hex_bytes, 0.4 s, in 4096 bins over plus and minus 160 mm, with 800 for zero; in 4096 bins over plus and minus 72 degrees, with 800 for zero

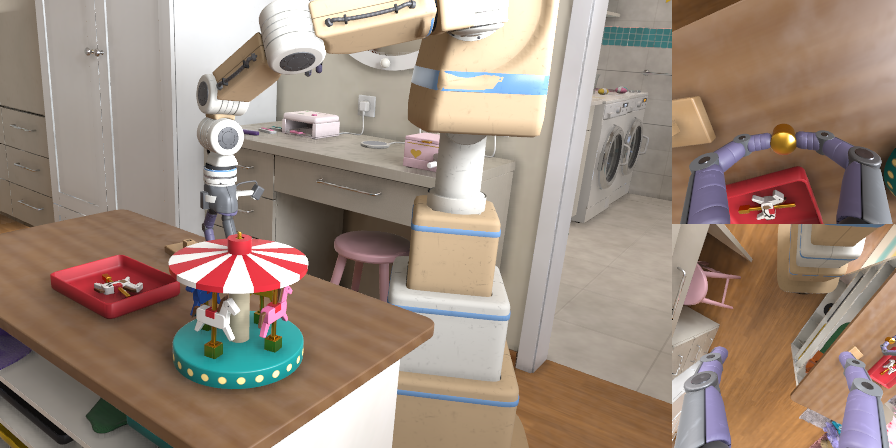R -50 84 1528, 0 100 0, -14 0 -99, 126, tips 0 -74 146, 0 74 147. L -200 420 1093, -1 100 0, 57 0 -82, 21, tips 0 18 129, 0 -19 129. Base. Camera 1177, 2 30 95, 100 -5 0

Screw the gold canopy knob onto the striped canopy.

80380D7FD8008008000008008008008008008006DBB224EB7FE80C61BF4C800800800800800800800800800
